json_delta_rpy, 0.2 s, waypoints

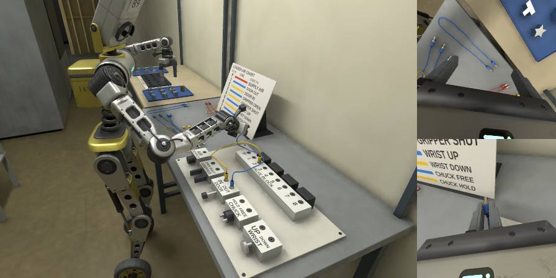R 594 -113 949, 59 56 -59, 69 -73 0, 11. L 260 440 1067, 0 0 -100, 64 77 0, 110. Base. Camera 282 -1121 1491, 12 86 -49, 99 -14 0

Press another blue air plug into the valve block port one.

{"right": {"position": {"x": 0.4, "y": -3.6, "z": 16.4}, "rotation": {"roll": -4.8, "pitch": -1.3, "yaw": 1.1}, "grip": 0.00}, "left": {"position": {"x": -0.1, "y": 0.0, "z": 0.0}}}
